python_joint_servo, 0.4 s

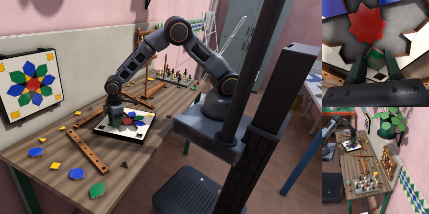R joints -46 46 95 0 39 153, 403 350 39, 0 0 -100, -96 29 0, 42. Torso joints 510. Base. Camera -200 799 561, 52 -69 -50, -76 -64 10
arm.servo_j([-0.795, 0.800, 1.662, 0.001, 0.676, 2.664])
arm.gripper.move(0.042)
torso.move(0.510)
base.move(0.000, 0.000, 0.000)

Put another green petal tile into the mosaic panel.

arm.servo_j([-0.795, 0.806, 1.659, 0.001, 0.672, 2.664])
arm.gripper.move(0.057)
